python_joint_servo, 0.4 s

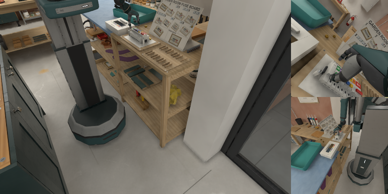R joints -90 53 120 -30 0, 45 488 963, 0 0 -100, 0 100 0, 39, tips 15 10 124, 15 83 126, 6 44 67. Torso joints 861. Base. Camera 1258 -210 1486, -62 39 -68, 56 83 -3
arm.servo_j([-1.571, 0.927, 2.092, -0.524, 0.000])
arm.gripper.move(0.039)
arm.move_thumb(0.015, 0.010, 0.124)
arm.move_index(0.015, 0.083, 0.126)
arm.move_middle(0.006, 0.044, 0.067)
torso.move(0.861)
base.move(0.000, 0.000, 0.000)

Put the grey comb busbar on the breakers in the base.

arm.servo_j([-1.526, 0.940, 1.870, -0.317, 0.000])
arm.gripper.move(0.038)
arm.move_middle(0.006, 0.043, 0.074)
